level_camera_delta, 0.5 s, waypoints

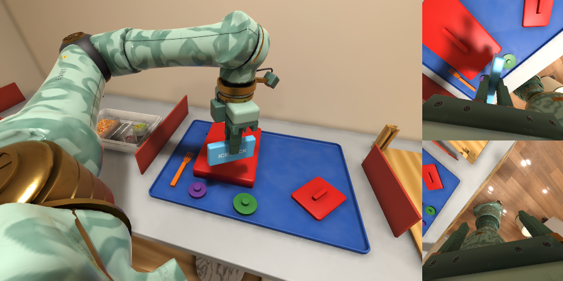R 322 168 -23, 0 100 0, 62 0 -78, 110. L 46 300 340, 1 100 -1, 29 -2 -96, 17. Base. Head 52 40. Camera 460, 0 64 76, 100 0 0

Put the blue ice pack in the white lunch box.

R500500500500500500500 L333502601500446501483 B500500500
